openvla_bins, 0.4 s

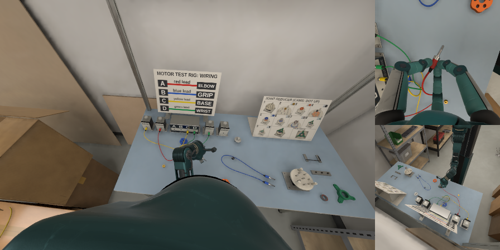R 69 189 731, 23 52 82, -54 77 -33, 5, tips 0 -21 151, 6 4 154, -4 2 152. Base. Camera 811, 0 -59 -81

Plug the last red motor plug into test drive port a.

115 110 126 174 110 203 33 128 128 128 128 128 128 128 128 128 128 128 128
